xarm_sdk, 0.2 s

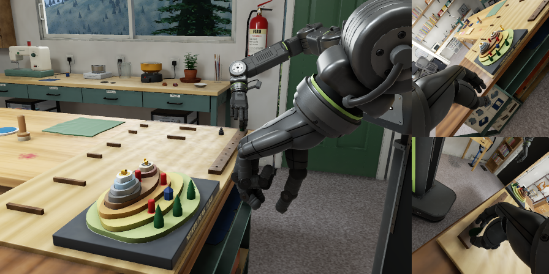R 257 -470 49, 0 0 -100, 26 97 0, 27, tips 13 19 105, 20 60 105, 5 60 105, -8 34 55, -18 33 50. L 510 328 184, 0 0 -100, -72 70 0, 15, tips 13 -25 105, 20 -54 105, 6 -53 106, -8 -34 56, -18 -33 50. Base. Camera 663 649 366, -22 -93 -30, -97 23 1
right.set_servo_cartesian([257.2, -470.4, 48.8, -179.8, -0.2, 165.2])
right.set_gripper_position(290)
right.move_thumb(12.6, 19.5, 104.5)
right.move_index(20.3, 59.5, 105.4)
right.move_middle(4.9, 59.6, 105.2)
right.move_ring(-8.4, 33.8, 55.3)
right.move_little(-18.2, 32.6, 50.1)
left.set_servo_cartesian([510.4, 328.4, 183.5, 179.8, 0.0, -134.1])
left.set_gripper_position(161)
left.move_thumb(13.0, -25.4, 104.6)
left.move_index(20.0, -53.6, 105.5)
left.move_middle(5.6, -53.0, 105.6)
left.move_ring(-8.0, -33.6, 55.6)
left.move_little(-18.3, -32.7, 49.9)
base.move(0.0, 0.0, 0.0)

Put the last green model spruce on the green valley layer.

right.set_servo_cartesian([256.7, -470.2, 39.2, -179.7, -0.1, 165.1])
right.set_gripper_position(287)
right.move_thumb(12.3, 19.2, 104.6)
right.move_middle(4.9, 59.6, 105.1)
right.move_ring(-8.5, 33.9, 54.9)
right.move_little(-18.0, 32.5, 50.2)
left.set_servo_cartesian([510.1, 328.8, 183.6, 179.9, 0.0, -134.1])
left.set_gripper_position(160)
left.move_thumb(13.0, -25.3, 104.8)
left.move_index(19.5, -53.0, 105.4)
left.move_middle(5.5, -53.3, 105.7)
left.move_ring(-8.0, -33.5, 55.5)
left.move_little(-18.1, -33.2, 49.5)
